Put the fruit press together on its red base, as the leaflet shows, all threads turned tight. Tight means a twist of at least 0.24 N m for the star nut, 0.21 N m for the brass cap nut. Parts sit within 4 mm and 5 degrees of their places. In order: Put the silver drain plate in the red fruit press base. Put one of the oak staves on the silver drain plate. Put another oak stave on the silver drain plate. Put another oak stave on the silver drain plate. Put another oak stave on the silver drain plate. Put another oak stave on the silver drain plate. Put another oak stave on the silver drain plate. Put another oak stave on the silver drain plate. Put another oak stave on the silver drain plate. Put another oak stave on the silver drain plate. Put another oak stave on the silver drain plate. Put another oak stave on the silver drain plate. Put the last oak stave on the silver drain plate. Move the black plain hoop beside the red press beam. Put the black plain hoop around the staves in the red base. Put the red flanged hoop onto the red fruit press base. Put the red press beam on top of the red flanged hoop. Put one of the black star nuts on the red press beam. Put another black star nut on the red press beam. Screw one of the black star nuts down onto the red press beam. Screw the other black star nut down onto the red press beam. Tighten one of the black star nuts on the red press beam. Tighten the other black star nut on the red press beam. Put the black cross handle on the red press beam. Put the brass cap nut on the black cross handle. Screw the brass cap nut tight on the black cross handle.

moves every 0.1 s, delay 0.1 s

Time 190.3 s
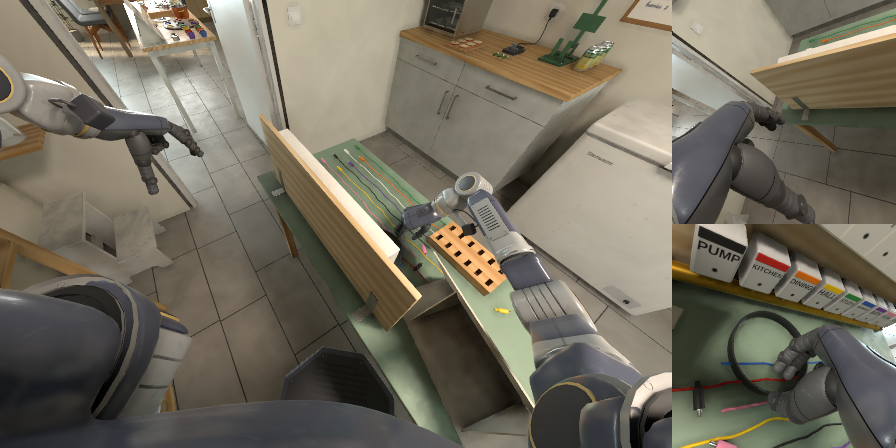C554 R560657350501600500400500496021t515529624i524565626m506565626r490540566l478539560e596604280 L422574339500600500468500405096t515512623i523394624m506394625r490460566l479461560e378568262

R500516499
R501504499501500500500
R501499499
hold
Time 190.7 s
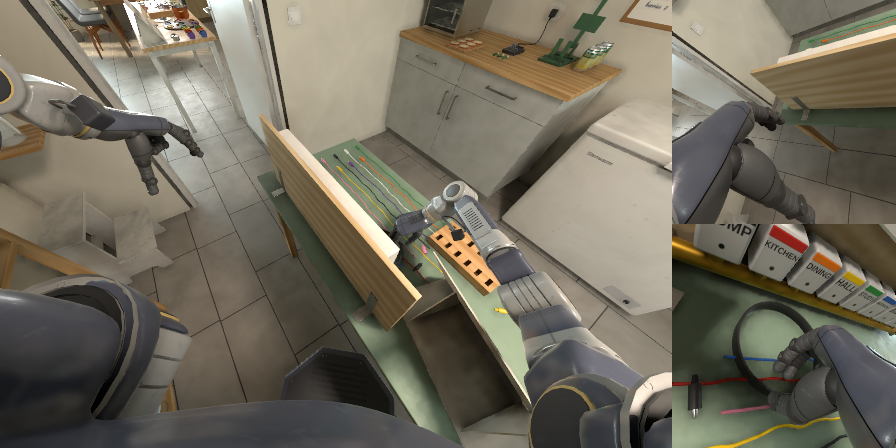C554 R558665351500600499400500493021t515529624i524565626m506565626r490540566l478539560e593605282 L421574339500600500468500405096t515512623i523394624m506394625r490460566l479461560e378568262

hold
hold
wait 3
R500499499e503496502
Re508490503
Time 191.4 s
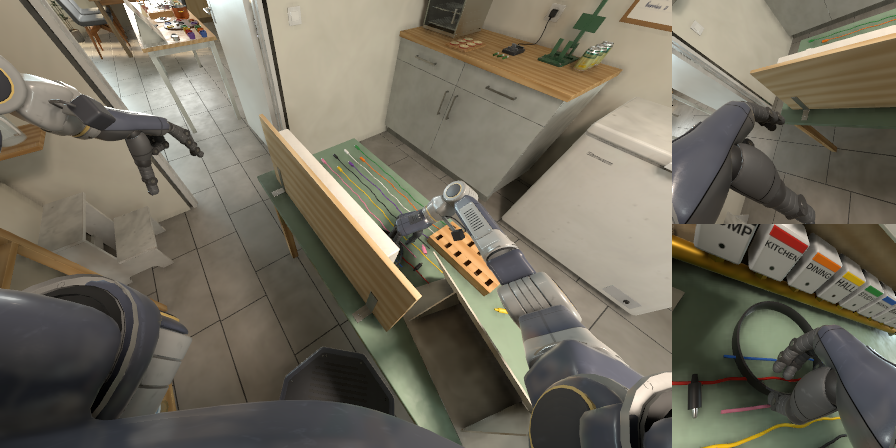C554 R558665351500600500400500493021t515529624i524565626m506565626r490540566l478539560e593605282 L421574339500600500468500405096t515512623i523394624m506394625r490460566l479461560e378568262

Re510486504
R501499499e510484505
Re510484506
Re509484506
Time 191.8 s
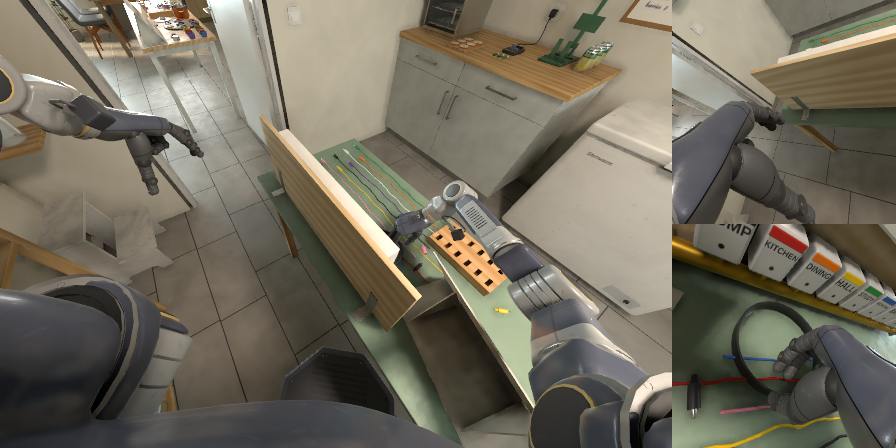C554 R558665351501600500400501493021t515529624i524565626m506565626r490540566l478539560e597600283 L421574339500600500468500405096t515512623i523394624m506394625r490460566l479461560e378568262

Re507483506
Re506483506
hold
hold
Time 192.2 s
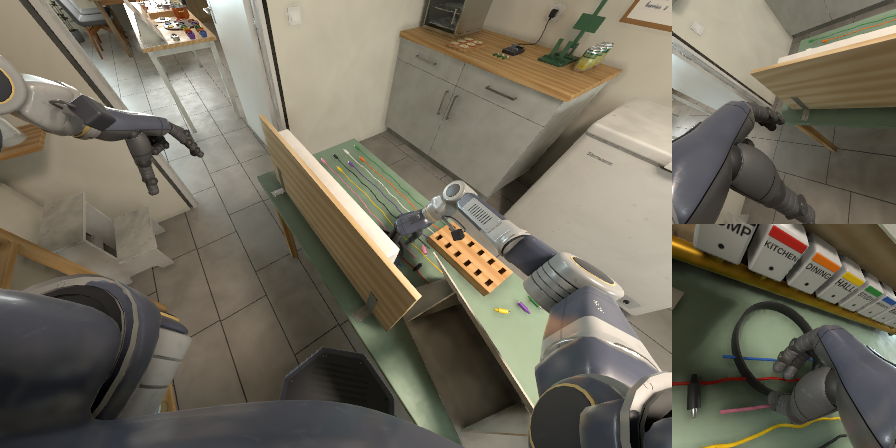C554 R558665351501600500400501493021t515529624i524565626m506565626r490540566l478539560e601592286 L421574339500600500468500405096t515512623i523394624m506394625r490460566l479461560e378569262

hold
R504507497
R506515496
R504518497500500501500
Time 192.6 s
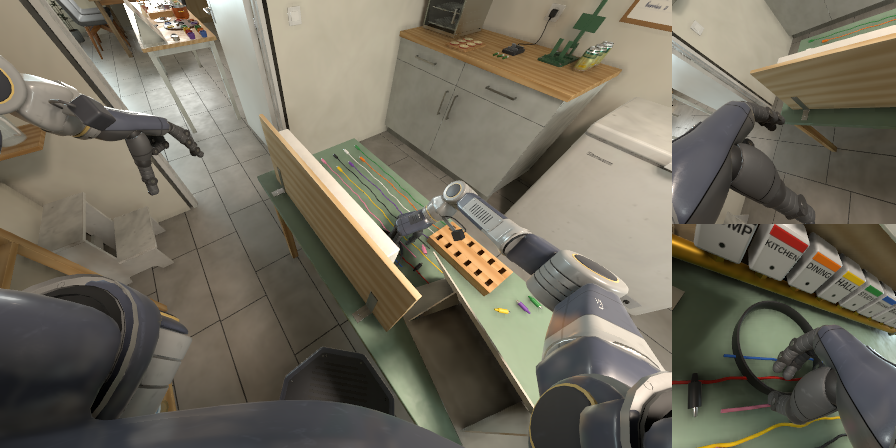C554 R559666351500600500400500493021t515529624i524565626m506565626r490540566l478539560e601592286 L421574339500600500468500405096t515512623i523394624m506394625r490460566l479461560e378568262

R502516499t500505500i500495500m500495500
R500509499m500494500
R500502499t500505500i500494500m500494500
Rt500505500i500494500m500494500
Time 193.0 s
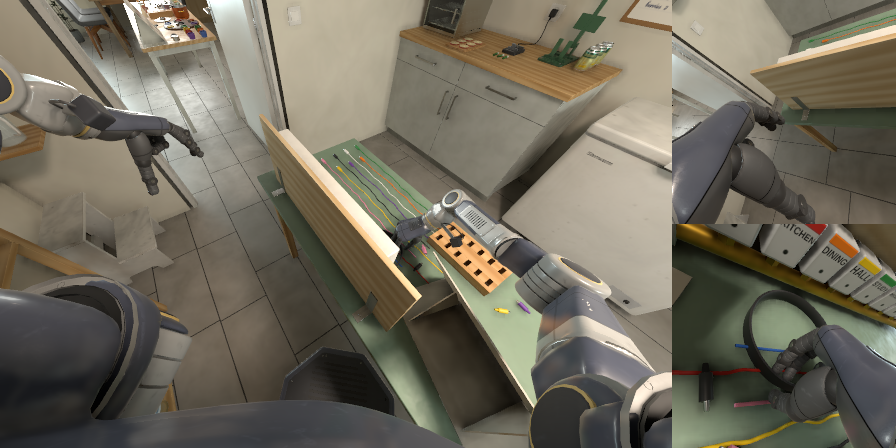C554 R560673351499600499400499493014t515532624i524562626m506561626r490540566l478539560e598595286 L421574339500600500468500405096t515512623i523394624m506394625r490460566l479461560e378568262

Rt500504500i500494500m500494500
Rt500505500i500494500m500499499
Rt500505500i499494499
Rt500501499i499498499m500498499
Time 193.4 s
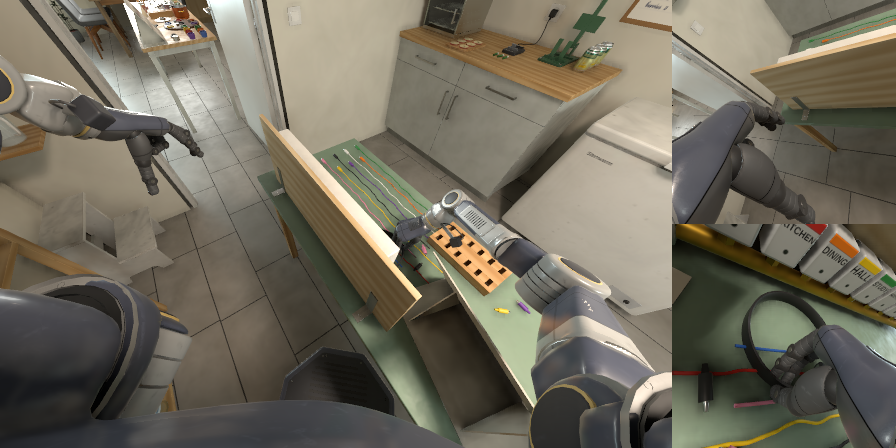C554 R560673351500600500400500493003t515537625i524555626m506556626r490540566l478539560e598595286 L421574339500600500468500405096t515512623i523394624m506394625r490460566l479461560e378568262

Rt502514494i498491496m499490497r500500498l501500499
Rt504528486i496485493m499484493r500500497l501500497
Rt505537480i495480491m498482490
Ri495481491r500500497l501500497
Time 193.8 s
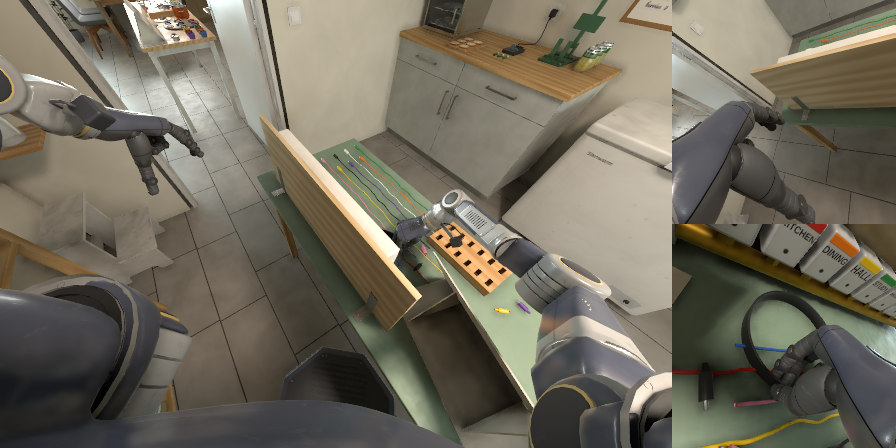C554 R560673351500600500400500493000t515539624i524554625m507553625r490540565l479539558e598595286 L421574339500600500468500405096t515512623i523394624m506394625r490460566l479461560e378568262

Rr500500497
Rl501500498
Rr500500497l500500498
hold
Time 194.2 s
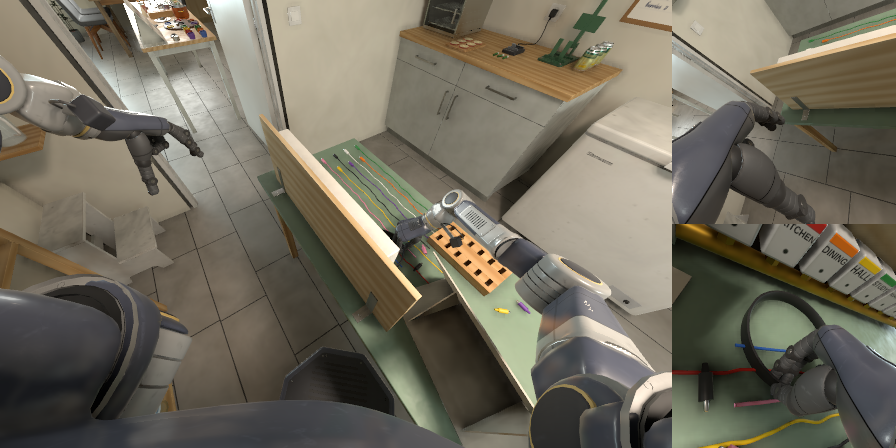C554 R560673351500600500400500493000t516539624i525552625m508553625r490540561l479540555e598595286 L421574339500600500468500405096t515512623i523394624m506394625r490460566l479461560e378568262

Ri494483492m497483490r500501497l500500498
hold
R501497499r500501498l500501498
R502485500i492486493r500501498e506491501
R503471501e512485500
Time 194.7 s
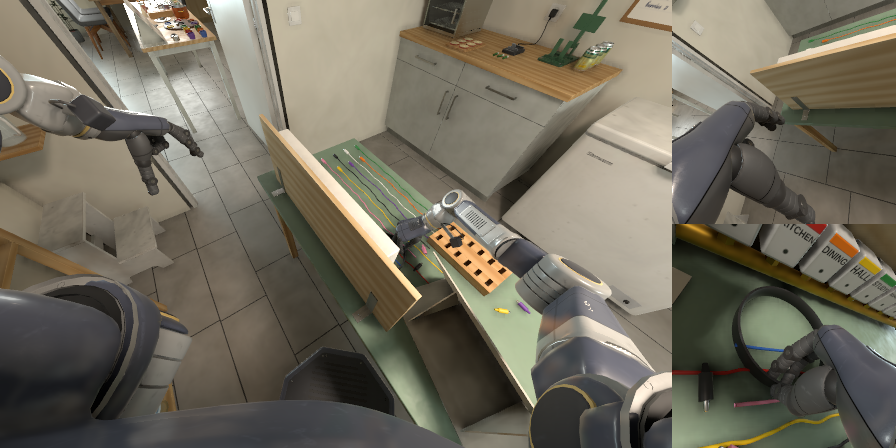C554 R560673351500600500400500493000t515538624i528550625m506553625r490541558l479540552e598595286 L421574339500600500468500405096t515512623i523394624m506394625r490460566l479461560e378568262

R505462502e512484500
R505459501t506537480m498481488r499501499l500501499e512482500
R504463501
R503469501t507535480i491485492m498478486r500502499
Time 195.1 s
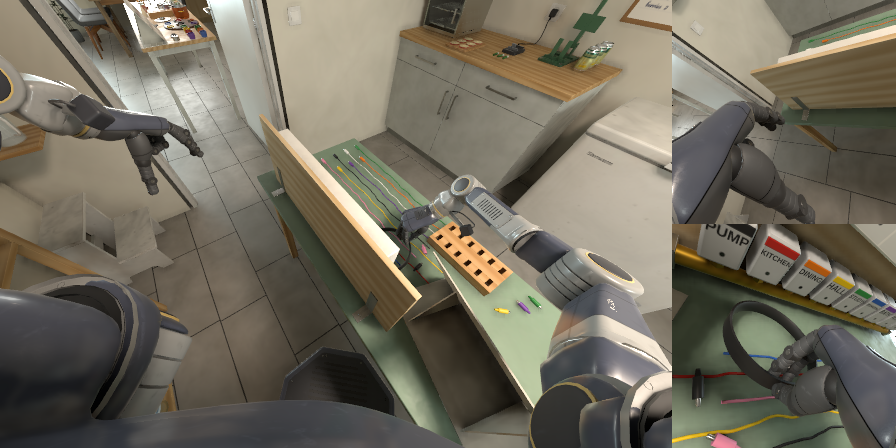C554 R562658352500600500400500493000t514540624i528551625m507556627r490542556l478541551e604588285 L421574339500600500468500405096t515512623i523394624m506394625r490460566l479461560e378568262

R502469501
R501465500
R500456499t507534481i491483491m498477485e508479501
R500448498e509474502
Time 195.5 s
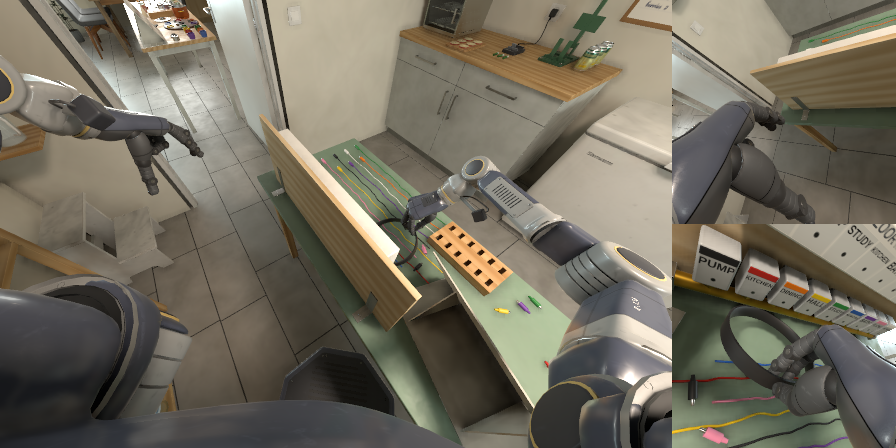C554 R563644352500600500400500493000t514541623i528551625m506556627r490543556l478542551e608583285 L421574339500600500468500405096t515512623i523394624m506394625r490460566l479461560e378568262

R501444498e508473501
R500443499e505474502
R500442499t507532483i497479490e502473505
R501443499e500473506
